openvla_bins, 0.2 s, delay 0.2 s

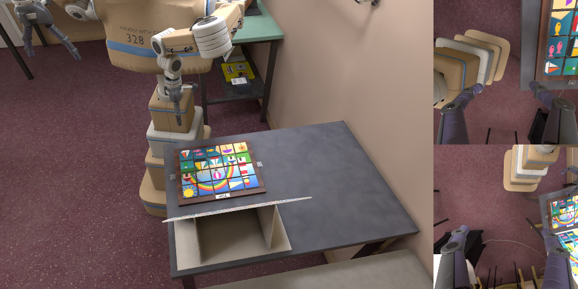R -481 -266 806, 1 66 75, 99 10 -10, 126, tips 0 -74 146, 0 74 147. L -155 -124 1099, 1 66 75, 17 74 -65, 84, tips 0 51 146, 0 -50 147. Base. Camera 860, -1 -66 -75

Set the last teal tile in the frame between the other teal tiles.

done
